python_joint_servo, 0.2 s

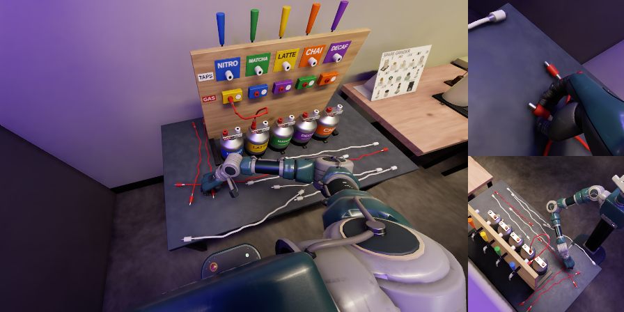R joints 40 39 -78 98 68 -44 -36, 409 -3 15, 3 -2 -100, 7 100 -2, 16, tips 16 33 123, 24 64 125, 6 64 124, -10 40 64, -21 39 58. Torso joints 731. Base. Head -16 56. Camera 121 -23 720, 53 -15 -83, -28 -96 0
arm.servo_j([0.703, 0.672, -1.353, 1.713, 1.186, -0.774, -0.627])
arm.gripper.move(0.016)
arm.move_thumb(0.016, 0.033, 0.123)
arm.move_index(0.024, 0.064, 0.125)
arm.move_middle(0.006, 0.064, 0.124)
arm.move_ring(-0.010, 0.040, 0.064)
arm.move_little(-0.021, 0.039, 0.058)
torso.move(0.731)
base.move(0.000, 0.000, 0.000)
head.move(-0.283, 0.978)

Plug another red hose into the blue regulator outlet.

arm.gripper.move(0.024)
arm.move_thumb(0.015, 0.026, 0.125)
arm.move_index(0.023, 0.066, 0.126)
arm.move_middle(0.006, 0.067, 0.125)
arm.move_ring(-0.010, 0.040, 0.067)
arm.move_little(-0.021, 0.039, 0.060)
